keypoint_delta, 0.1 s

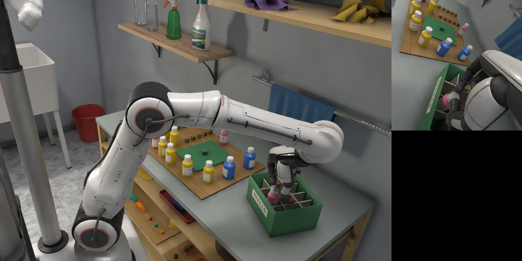R 275 650 791, -2 100 1, -13 -1 99, 5, tips 25 47 155, 25 84 157, 9 64 89, -14 60 80, -31 59 72. Base. Camera 787, 2 50 87, 100 -4 0

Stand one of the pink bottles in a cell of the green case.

R503534499497500507498500496t501517492i503484492m500500500r500500500l501500500 B500500500
